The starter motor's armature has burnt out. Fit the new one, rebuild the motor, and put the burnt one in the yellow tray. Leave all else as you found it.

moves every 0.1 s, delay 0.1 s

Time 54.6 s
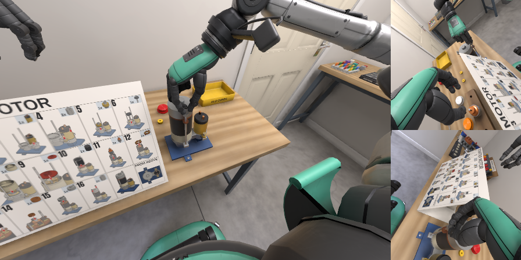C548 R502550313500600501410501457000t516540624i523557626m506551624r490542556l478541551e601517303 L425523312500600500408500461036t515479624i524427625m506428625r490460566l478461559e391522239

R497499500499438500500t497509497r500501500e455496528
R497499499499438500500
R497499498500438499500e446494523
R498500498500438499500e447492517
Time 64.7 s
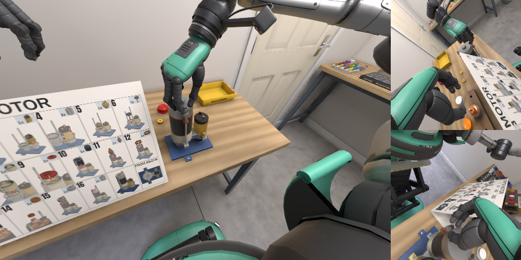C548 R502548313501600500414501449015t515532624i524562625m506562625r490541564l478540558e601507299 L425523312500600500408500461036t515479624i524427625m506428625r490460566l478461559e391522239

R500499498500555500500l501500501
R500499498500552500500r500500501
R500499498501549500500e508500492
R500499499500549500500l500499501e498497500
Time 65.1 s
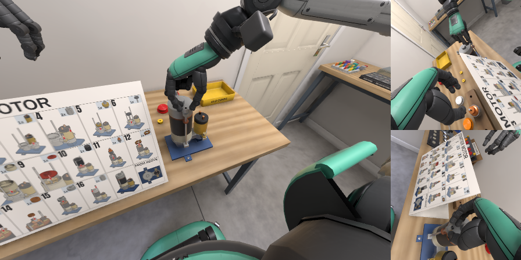C548 R502548313501600500401501516015t515532624i523562625m507562625r490541566l479540559e607507293 L425523312500600500408500461036t515479624i524427625m506428625r490460566l478461559e391522239

R500500499500550500500e488490507
R499500499500552499500
R499499499500555499500e463466513
R499500499500558499500
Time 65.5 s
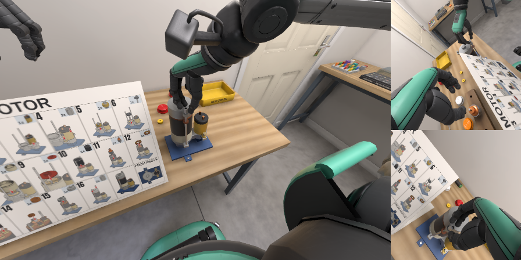C548 R502549312500600499437500578015t515532624i523562625m507562625r490540566l479539560e603503295 L425523312500600500408500461036t515479624i524427625m506428625r490460566l478461559e391522239

R499500499500559499500
R499500499500559499500
R499500499500558499500e440469502
R500500499499558498500e444474497
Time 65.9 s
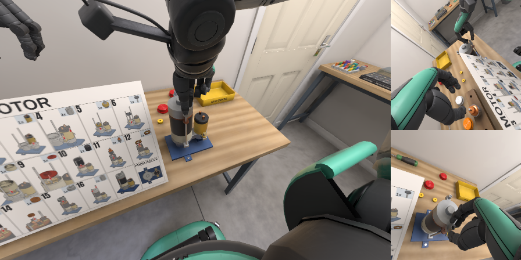C548 R502548312499600500526500596015t515532624i523562625m507562625r490540566l479539560e576484299 L425523312500600500408500461036t515479624i524427625m506428625r490460566l478461559e391522239

R500500500499559498500
R500501500499559499500e457490497
R499502500499558499500e463489491
R499502500500555499500e468488488
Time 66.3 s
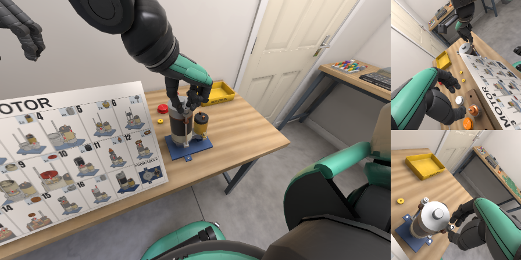C548 R502549312500600500590501543015t515532624i523562625m507562625r490540566l479539560e558478297 L425523312500600500408500461036t515479624i524427625m506428625r490460566l478461559e391522239

R500502499500551499500e464477469
R500500500500544499500e460471454
R499498501500527500500e472482466
R499498500500510501500
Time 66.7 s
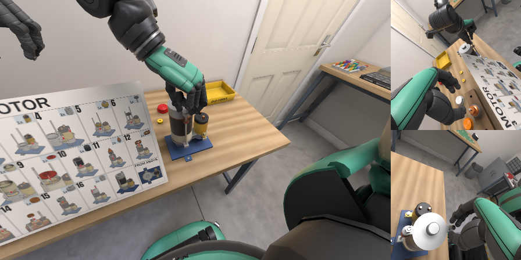C548 R501549312501600500597499475015t515532624i523562625m507562625r490540566l479539560e543469283 L425523312500600500408500461036t515479624i524427625m506428625r490460566l478461559e391522239

hold
hold
hold
R500500499500499500500
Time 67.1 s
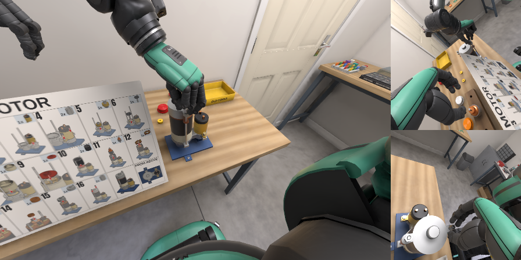C548 R501549312500600500596500472015t515532624i523562625m507562625r490540566l479539560e543469282 L425523312500600500408500461036t515479624i524427625m506428625r490460566l478461559e391522239

Rt500504500i500495500m500496500
R500500500500499500500
R500500500500499500500t500504500i500495500m500496500
R500500500500498500500t500504500i500495500m500496500
